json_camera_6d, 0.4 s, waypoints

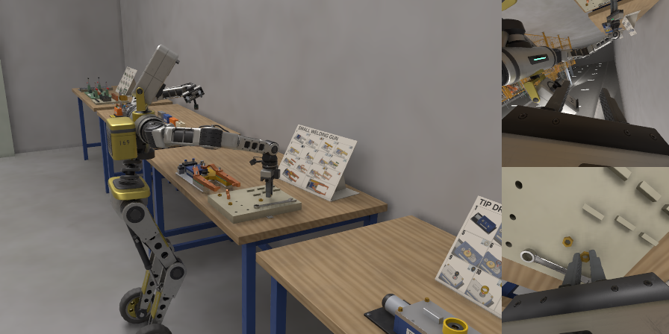R 81 117 2122, 0 95 30, 34 -29 90, 16. L -293 -362 2538, 20 36 -91, 89 -45 2, 56. Base. Camera 1664, 0 -95 -30
{"right": {"position": [0.081, 0.117, 2.122], "rotation": [-0.942, -0.102, 0.320, 0.336, -0.286, 0.897], "gripper": 0.016}, "left": {"position": [-0.293, -0.362, 2.538], "rotation": [0.405, 0.818, 0.409, 0.891, -0.453, 0.022], "gripper": 0.056}, "base": [0.000, 0.000, 0.000]}

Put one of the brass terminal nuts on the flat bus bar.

{"right": {"position": [-0.007, 0.068, 2.197], "rotation": [-0.992, 0.035, -0.121, -0.125, -0.299, 0.946], "gripper": 0.000}, "left": {"position": [-0.294, -0.362, 2.538], "rotation": [0.405, 0.817, 0.409, 0.891, -0.453, 0.022], "gripper": 0.056}, "base": [0.000, 0.000, 0.000]}
